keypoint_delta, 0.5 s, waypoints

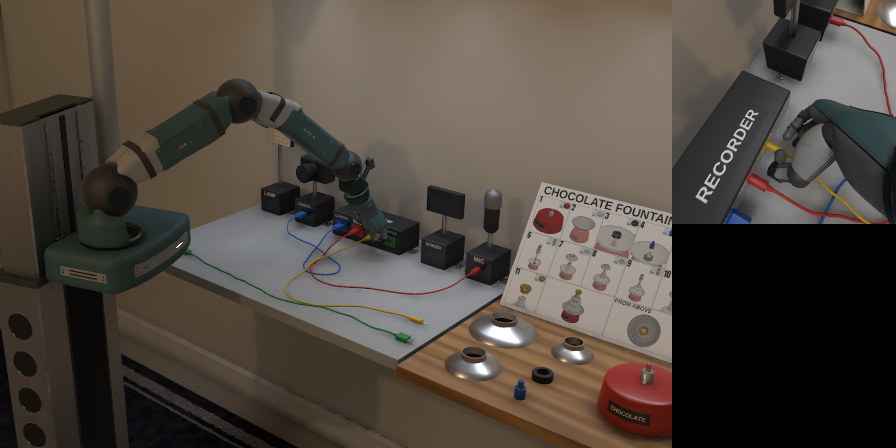R 97 896 2201, -11 75 65, 66 54 -52, 9, tips 18 30 106, 18 65 108, 6 43 74. Base. Camera 946, 0 37 93, 100 -1 0

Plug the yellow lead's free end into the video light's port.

R529463444486518475502514478t500499501i500501500m500500501 B500500500
